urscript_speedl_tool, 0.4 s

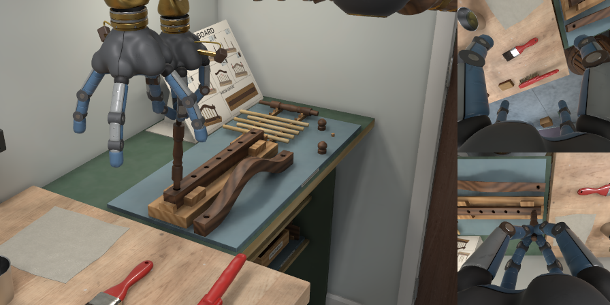R -113 500 1214, 0 100 0, -97 0 -23, 5, tips 0 -11 177, 12 0 177, 0 13 176, -12 0 176. L -161 427 963, 0 100 0, 20 0 98, 195, tips 0 110 179, 110 0 179, 0 -110 179, -110 0 179. Base. Camera 777, -1 44 90, 100 1 0

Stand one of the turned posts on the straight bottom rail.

speedl(in_tool([-0.012, 0.011, 0.038, 0.00, 0.00, 0.00]), a=5) # right
rq_move(255) # right
set_thumb([0.000, 0.000, 0.000]) # right
set_index([0.000, 0.000, 0.000]) # right
set_middle([0.000, 0.000, 0.000]) # right
set_ring([0.000, 0.000, 0.000]) # right
speedl(in_tool([0.000, 0.000, 0.000, 0.00, 0.00, 0.00]), a=5) # left
rq_move(0) # left
set_thumb([0.000, 0.000, 0.000]) # left
set_index([0.000, 0.000, 0.000]) # left
set_middle([0.000, 0.000, 0.000]) # left
set_ring([0.000, 0.000, 0.000]) # left
set_base([0.000, 0.000, 0.000])
